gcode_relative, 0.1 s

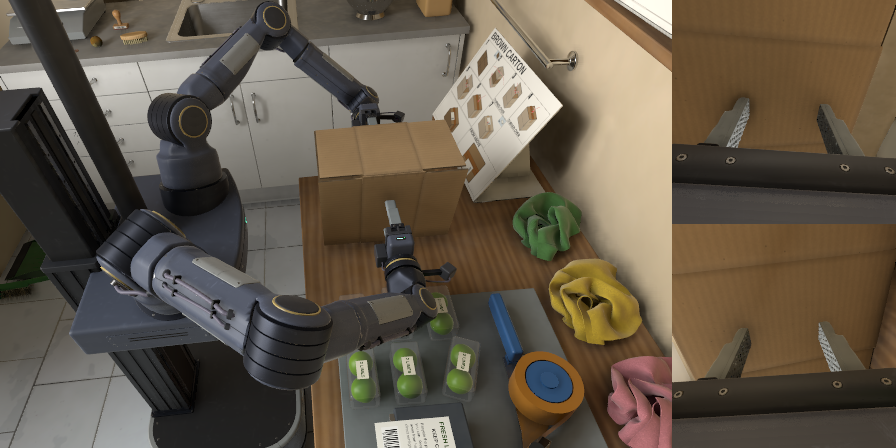R 500 -60 987, 1 100 0, 0 0 -100, 70. L 504 166 1005, -1 -100 0, 0 0 100, 70. Base. Camera 351 -725 1657, 4 71 -71, 99 -10 -5

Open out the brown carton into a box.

T1 G91 G1 X0.4 Y10.5 Z-0.2
T2 G91 G1 X0.2 Y3.8 Z-3.2 A0.0 B0.0 C0.0 S69.6
